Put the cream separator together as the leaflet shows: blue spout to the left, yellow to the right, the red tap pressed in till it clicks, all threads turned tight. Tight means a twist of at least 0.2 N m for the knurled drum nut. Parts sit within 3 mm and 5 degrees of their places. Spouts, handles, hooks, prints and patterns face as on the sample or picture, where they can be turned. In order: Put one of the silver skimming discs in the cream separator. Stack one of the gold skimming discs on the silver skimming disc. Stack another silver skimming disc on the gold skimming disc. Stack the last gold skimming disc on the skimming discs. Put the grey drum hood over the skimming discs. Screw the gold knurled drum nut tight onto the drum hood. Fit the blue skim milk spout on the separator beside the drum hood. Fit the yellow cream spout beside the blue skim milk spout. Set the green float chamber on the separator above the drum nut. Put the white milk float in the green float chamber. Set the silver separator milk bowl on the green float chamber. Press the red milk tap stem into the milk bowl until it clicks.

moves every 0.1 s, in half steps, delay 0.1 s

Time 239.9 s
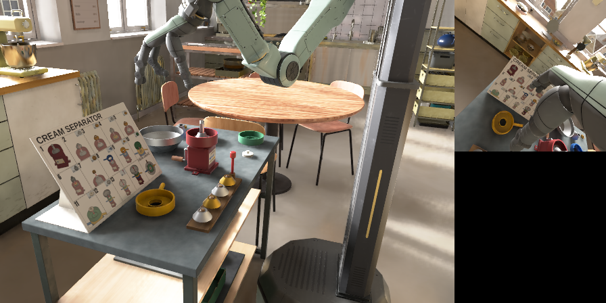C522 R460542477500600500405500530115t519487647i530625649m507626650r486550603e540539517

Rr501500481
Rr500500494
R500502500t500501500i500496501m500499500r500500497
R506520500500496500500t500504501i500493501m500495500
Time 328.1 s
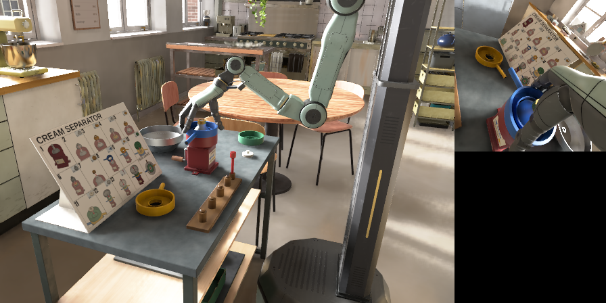C522 R479605568496600495408494462115t519477642i527632646m505631647r484629643e583588573

R499502498t499489493i500503497m500505497
Rt499489494
Rt500497499
Rt501507505
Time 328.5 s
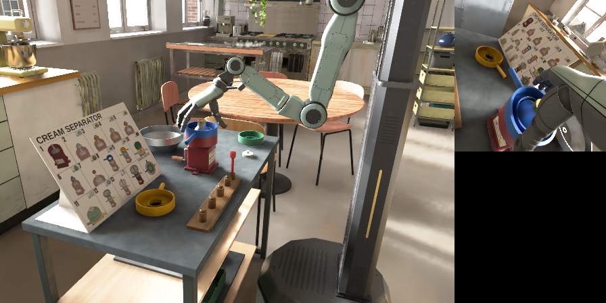C522 R479605567496600495408494462115t518466635i527636643m505635644r484636639e583588573

Rt503508506
Rt501507504
Rt501504501
R500496500t499502500
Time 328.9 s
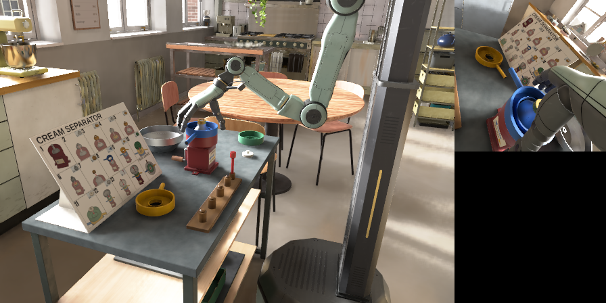C522 R479605567495600495408494462115t520475642i527636643m505636644r484636639e583588573

R500474500
R500450500
R498436494
R494436485
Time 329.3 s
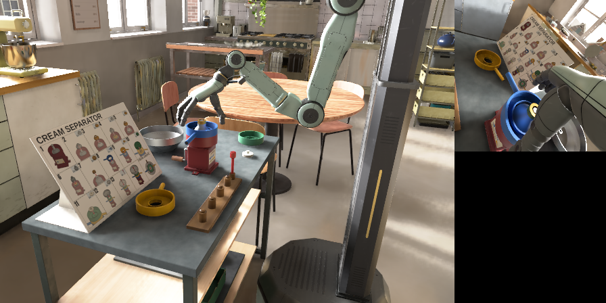C522 R479598567495600495408494462115t519477641i527636643m505636644r484636639e581588573

R485456465
R475482445501502497500t500501501i500497501m500498501r500499501
R470506424i500498501m500499500r500498502
R464524413t500509503i500495502m500497501
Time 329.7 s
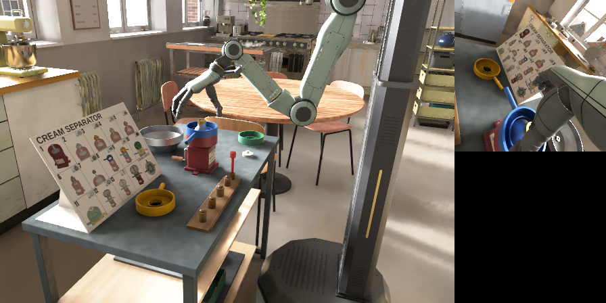C522 R474590556496600496407495463115t519477642i527634644m505634644r484635640e571586571

R465536411501500502500t500502501i500499501m500499501
R466542413t500506502i500497501m500498501r500499500
R464546413t500497499i500501500m500500501
R464548415t501498499
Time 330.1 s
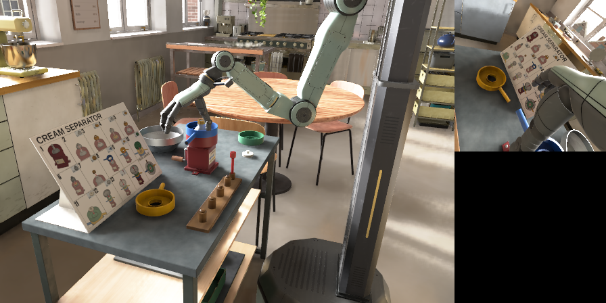C522 R466599536496600497407496463115t519483644i527631645m505633646r484634641e569585566

R467550416501500502500
R465552417t500499500
R465554417
R466554419
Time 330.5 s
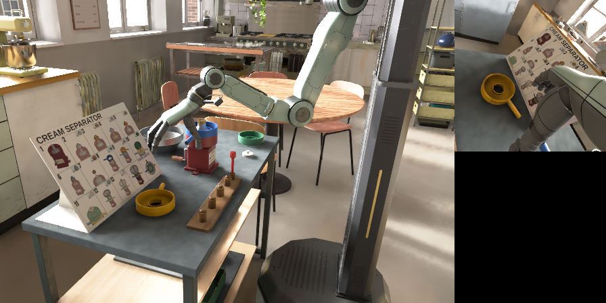C522 R458610518497600498407496463115t519480643i527633645m505633646r484634641e564583559

R468554418
R468554418501502502500
R467556423
R469556428
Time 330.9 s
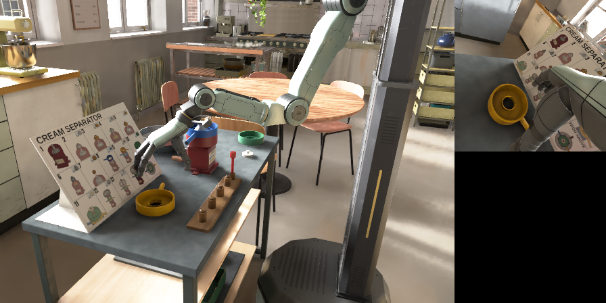C522 R451622500497600499407496464115t519480643i527633645m505633646r484634641e557579552

R478548446
R488536466
R493520486
hold
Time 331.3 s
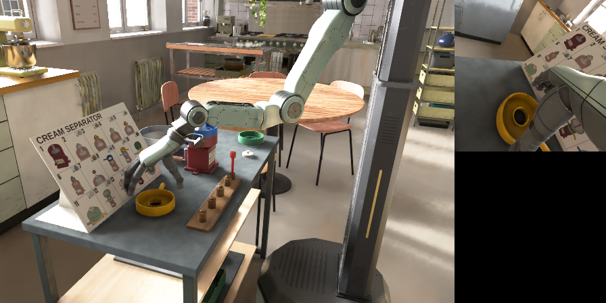C522 R448630491496600499407496464115t519480643i527633645m505633646r484634641e553576547

hold
hold
R502512499
R502524499
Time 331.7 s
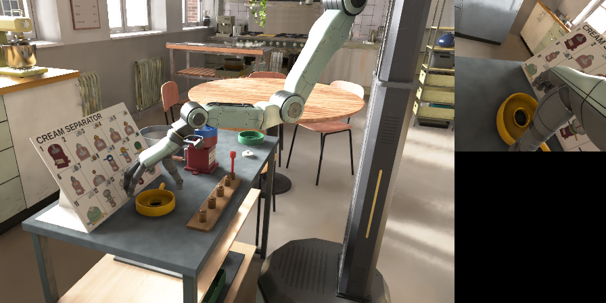C522 R448631491496600498407495464115t519480643i527633645m505633646r484634641e553576547

R502536499
R500538500
R500532500
R500524500
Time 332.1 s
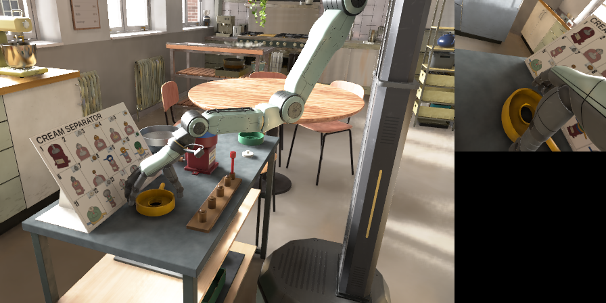C522 R448639491496600498407496464115t519480643i527633645m505633646r484634641e553576547

R503516501
R501510502t500501501i500498501m500498501r500498501
R500504500t500504503i500495503m500494503r500495503
Rt500505503i500495503
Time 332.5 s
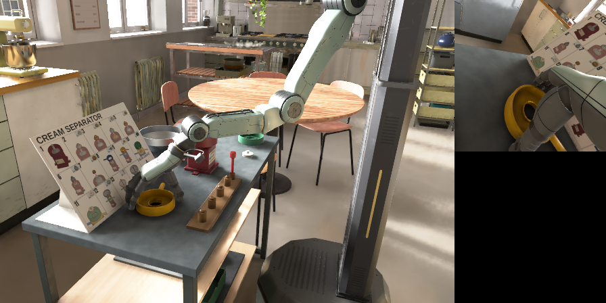C522 R448641491496600498407495464115t519481644i527631646m505631647r484631642e553576547

Rt500506503i500494503m500495503r500495503
Rt500506502i500494502m500495501r500495502
Rt500506502i500495502m500495501r500495501
Rt500501500i500501500m500495500r500495500
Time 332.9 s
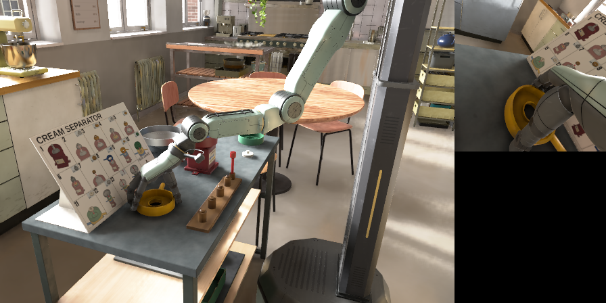C522 R448641491496600498407495464115t519486647i527625649m505625650r484626645e553576547

Rt500509503i500497501m500498501r500496500
Rt500520505i500489503m500496501
Rt501528505i500485504m500493501
Rm500491500r500495501
Rt500525504m500490501
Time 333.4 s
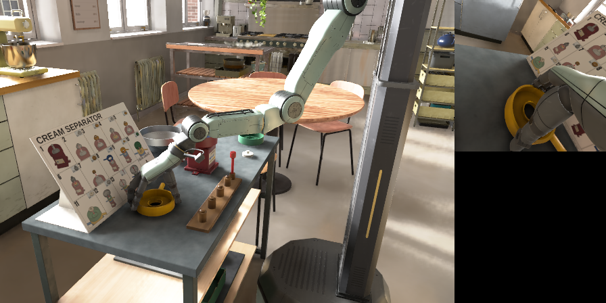C522 R448641491496600498407495464115t520490648i527626649m505625650r484622645e553576547

Ri499484504
Rm501490501
hold
R500498500
R500474500502502499500
R501444502500504500500t498523504
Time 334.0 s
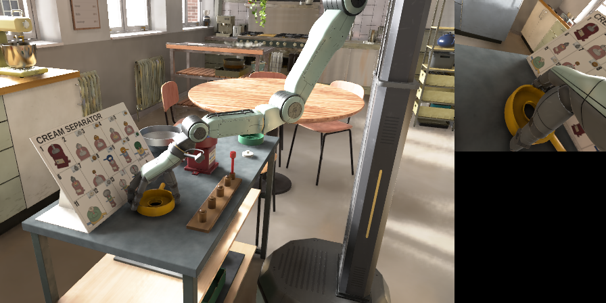C522 R448639491496600499407496464115t520490648i527625649m505625650r484621646e553576547

R502414506500506500500
R506398515500508500500
R508392523500508500500
R512396532501508497500
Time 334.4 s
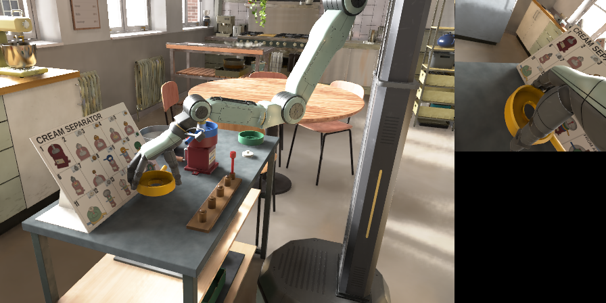C522 R449619494495600498405495470115t519489648i527625649m505625650r484621646e555577548

R515402541501508497500
R519408553502508499500
R525418568502510499500
R531428578502510499500
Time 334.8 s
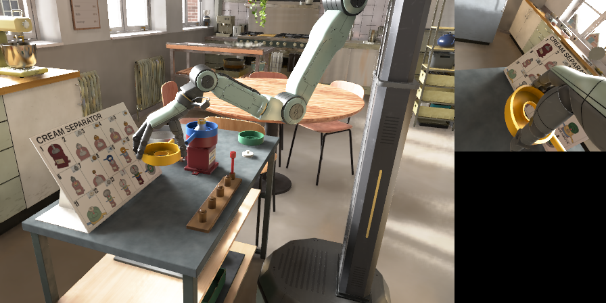C522 R454599505495600499403495476115t519489648i527625649m505625650r484621646e556579551

R534442586501508497500
R533452590501508497500
R535464596501510497500
R539472599502510499500
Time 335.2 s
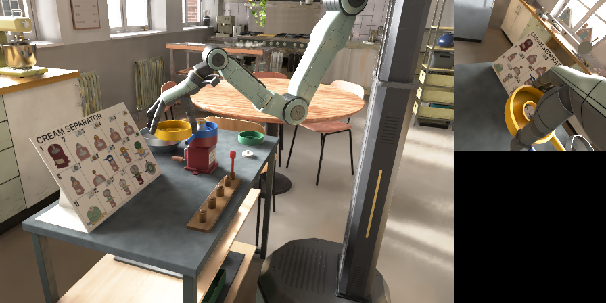C522 R461588525495600499402495483115t519489648i527625649m505625650r484621646e560581558

R539478601502508499500
R540482602501508497500
R540486602501510497500t498524504i499486503
R538492603502510499500
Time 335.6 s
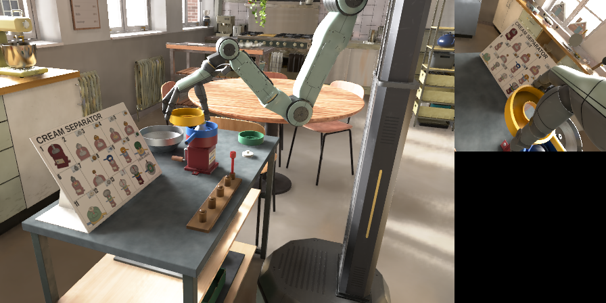C522 R470584547495600499401495490115t519489648i527624649m505625650r484621646e567584565

R539500599502508499500
R536508591502508499500
R527518567502506499500
R515526539501504497500
